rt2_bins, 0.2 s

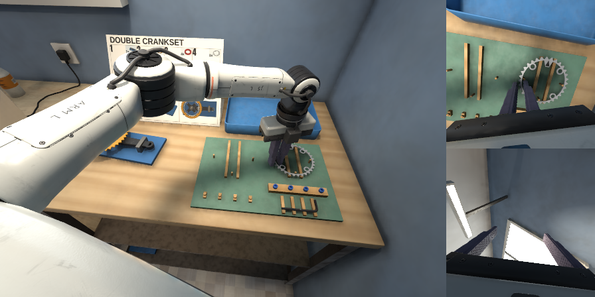R 385 -15 1883, 63 71 32, 44 2 -90, 128. L 549 22 891, 0 0 -100, 57 -82 0, 17. Base. Head 22 48. Camera 143 30 1359, 62 26 -74, 38 -92 0

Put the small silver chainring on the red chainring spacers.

0 128 128 128 128 128 128 0 128 128 128 128 128 128 255 128 128 128 128 128
